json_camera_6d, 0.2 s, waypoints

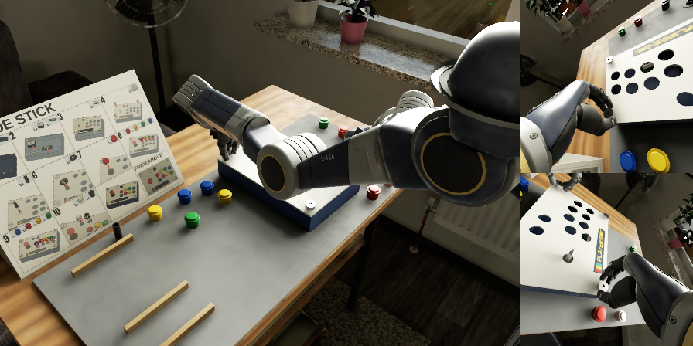R 224 -12 1040, -1 78 62, -47 -56 69, 18, tips 15 30 124, 24 62 125, 6 63 125, -10 41 57, -22 41 51. L -80 -53 1087, -2 78 62, -37 57 -73, 17, tips 19 -30 124, 24 -61 125, 6 -63 125, -10 -40 58, -21 -40 52. Base. Camera 715, 2 -78 -62
{"right": {"position": [0.224, -0.012, 1.040], "rotation": [-0.883, 0.282, -0.374, -0.468, -0.557, 0.686], "gripper": 0.018, "thumb": [0.015, 0.030, 0.124], "index": [0.024, 0.062, 0.125], "middle": [0.006, 0.063, 0.125], "ring": [-0.010, 0.041, 0.057], "little": [-0.022, 0.041, 0.051]}, "left": {"position": [-0.080, -0.053, 1.087], "rotation": [0.930, 0.242, -0.276, -0.366, 0.571, -0.735], "gripper": 0.017, "thumb": [0.019, -0.030, 0.124], "index": [0.024, -0.061, 0.125], "middle": [0.006, -0.063, 0.125], "ring": [-0.010, -0.040, 0.058], "little": [-0.021, -0.040, 0.052]}, "base": [0.000, 0.000, 0.000]}

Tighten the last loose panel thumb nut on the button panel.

{"right": {"position": [0.224, -0.011, 1.041], "rotation": [-0.721, 0.425, -0.547, -0.693, -0.450, 0.564], "gripper": 0.022, "thumb": [0.015, 0.028, 0.123], "index": [0.024, 0.065, 0.125], "middle": [0.006, 0.067, 0.125], "ring": [-0.009, 0.040, 0.057], "little": [-0.022, 0.040, 0.051]}, "left": {"position": [-0.082, -0.056, 1.086], "rotation": [0.994, 0.082, -0.069, -0.105, 0.620, -0.778], "gripper": 0.021, "thumb": [0.018, -0.028, 0.124], "index": [0.024, -0.064, 0.125], "middle": [0.006, -0.066, 0.125], "ring": [-0.010, -0.040, 0.058], "little": [-0.021, -0.039, 0.053]}, "base": [0.000, 0.000, 0.000]}
